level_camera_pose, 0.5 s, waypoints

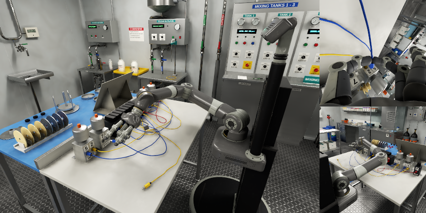R -224 564 767, -50 67 -55, -10 -67 -73, 0, tips 0 -15 158, 30 106 170, 0 9 160, -30 106 170. Base. Camera 668, -1 42 91, 100 2 0
R444641442450567445490433427000t500500500i500500500m500500500r500500500 B500500500

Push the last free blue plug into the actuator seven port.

R434651454441562448471424442000t500502499m500496498r500501500
